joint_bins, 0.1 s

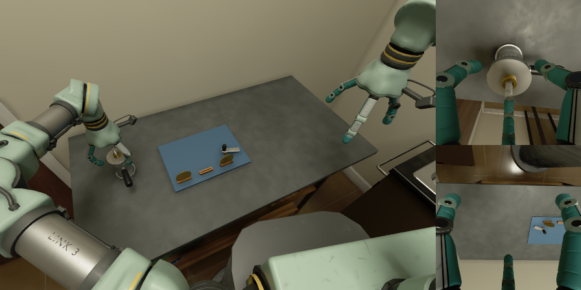R joints 116 43 -78 112 -113 139 126, 385 -198 334, -1 0 -100, 22 98 0, 142, tips 0 -82 147, 71 41 147, -71 41 147. L joints 110 58 -120 80 -106 94 -135, 523 455 112, 0 0 -100, -58 -82 0, 84, tips 0 50 146, 44 -25 146, -43 -24 146. Torso joints 392. Base. Camera 63 215 697, 61 -13 -78, -17 -99 4

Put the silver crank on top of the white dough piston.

128 128 128 128 128 128 128 255 128 128 128 128 128 128 128 128 128 130 127 128 127 128 131 127 151 128 128 128 128 128 128 128 128 128 128 128 128 128
